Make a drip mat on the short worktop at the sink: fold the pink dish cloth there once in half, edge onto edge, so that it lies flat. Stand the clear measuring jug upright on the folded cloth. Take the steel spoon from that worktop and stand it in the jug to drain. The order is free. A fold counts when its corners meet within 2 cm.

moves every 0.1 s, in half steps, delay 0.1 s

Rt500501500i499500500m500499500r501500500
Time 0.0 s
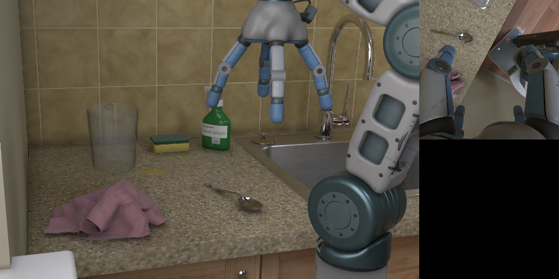C516 R527546476500600500502500400160t500407658i593500658m500593658r407500658e573516433

R498508509503500503500t500512500i488500500m500488500r512500500
R496518520506502505500
R493532533511504509500t500511499i489500499m500489499r511500499
R490544546515506513500t500510499i490500499m500490499r510500499
R488552555517506514500t500511500i489500500m500489500r511500500
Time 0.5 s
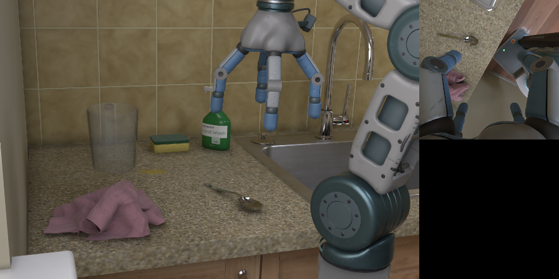C516 R526551481495600506500506400141t500420657i580500658m500581658r419500658e575517431

R487554557517506517500t500513500i488500500m500488500r512500500
R486554558519506518500t500513500i488500500m500488500r512500500
R489554558520506516500t500512500i488500500m500488500r512500500e494508472
R489554558520506516500t500512500i488500500m500488500r512500500
R486556558520506516500t500512500i488500500m500488500r512500500
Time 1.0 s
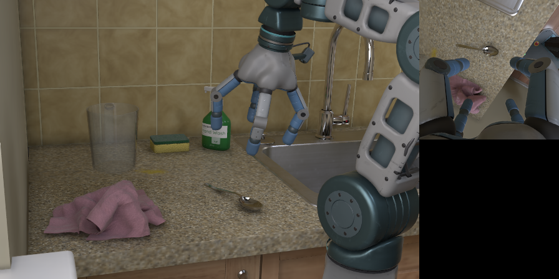C516 R522566497483596522493521402105t500439657i563500658m500563658r437500658e576517427

R490556559520506516500t500512500i488500500m500488500r512500500
R489554558520506516500t500512500i488500500m500488500r512500500
R487554557520506516500t500512500i488500500m500488500r512500500
R488556555520506516500t500512500i488500500m500488500r512500500
R490552546517506514500t500512500i488500500m500488500r512500500
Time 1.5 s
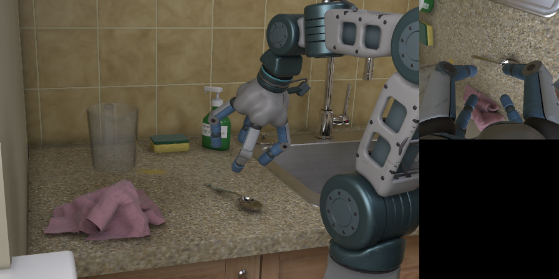C516 R519580513471588538484535408069t500458657i546500658m500546658r454500658e574517426

R493546533514506511500t500510500i487500500m500487500r513500500
R495538522512504510500t500505500i489500500m500489500r511500500
R497536516512504510500t500503500i494500500m500494500r506500500
R497534513511504509500i498500499m500498499r502500499e504498508
R498532509509502508500t500507498i493500497m500493497r507500497e509496515
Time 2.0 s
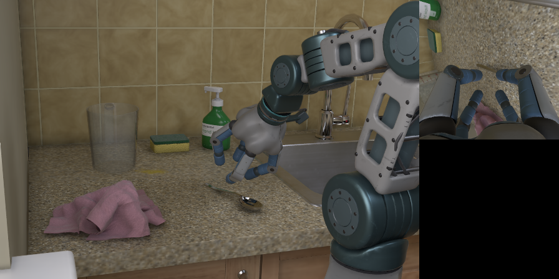C516 R517591520464579549476543413043t500469658i531500658m500531658r469500658e572516428

R499522504506502505500t500501499i498500499m500498499r502500499e508496512
Rt500504498i493500498m500493498r507500498
Rt500497501i502500501m500502501r498500501
hold
R500500500i503500502m500503502r497500502
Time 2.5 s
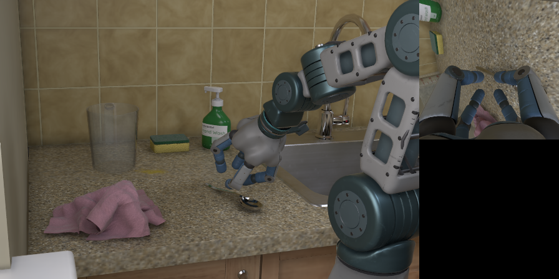C516 R517595521463577552473545415036t500472656i527500656m500527656r473500656e574515430

R499504502
R499508502
R499510502
R499510502e503496513
R500512500e507496514
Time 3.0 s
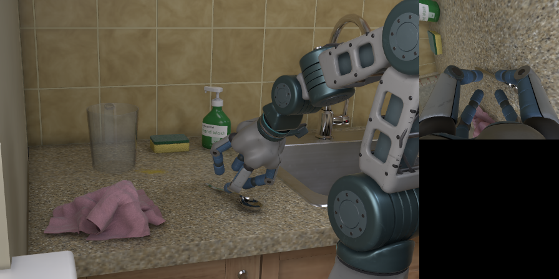C516 R517597522463577552474545415040t500471657i530500658m500530658r470500658e573515431

R502512501e505496512
R500512500e502498510
R500512500e501498508
R501512498e501498508
R500510500e501498508
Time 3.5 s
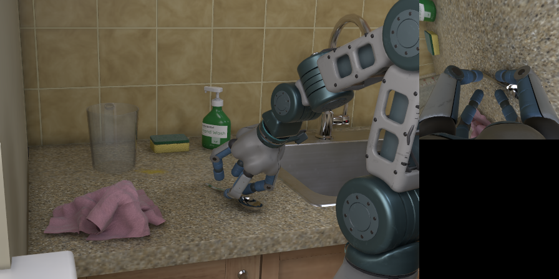C516 R517600522463577552474545415040t500471657i529500658m500530658r470500658e574514435

R500510500e500498510
R500510500e501498508
R500510500e501498508
R500510500e501500508
R500500500e498500499
